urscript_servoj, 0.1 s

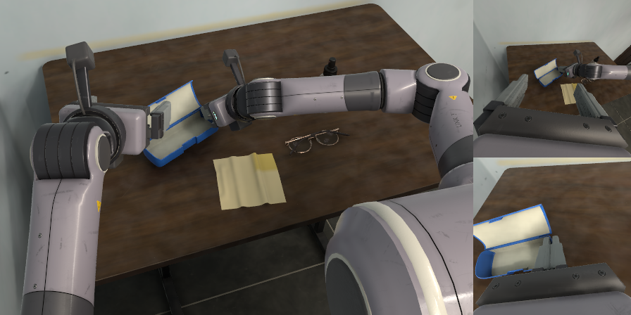R joints 73 73 -81 98 -139 56 67, 561 -492 58, 68 -32 -67, -43 -90 -1, 5. L joints 92 -8 -59 59 -98 57 -6, 534 -201 305, 29 -82 -50, -94 -34 2, 92. Torso joints 222. Camera 185 225 790, 27 -62 -73, -90 -43 3
servoj([1.2734, 1.2702, -1.4202, 1.7074, -2.4337, 0.9818, 1.1745]) # right
rq_move(242) # right
servoj([1.6054, -0.1377, -1.0302, 1.0295, -1.7133, 0.9981, -0.1088]) # left
rq_move(6) # left
set_torso([0.222])

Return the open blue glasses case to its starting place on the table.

servoj([1.2794, 1.2548, -1.4538, 1.6818, -2.4773, 1.0198, 1.2690]) # right
rq_move(255) # right
servoj([1.6023, -0.1359, -1.0315, 1.0332, -1.7148, 0.9964, -0.1078]) # left
set_torso([0.223])
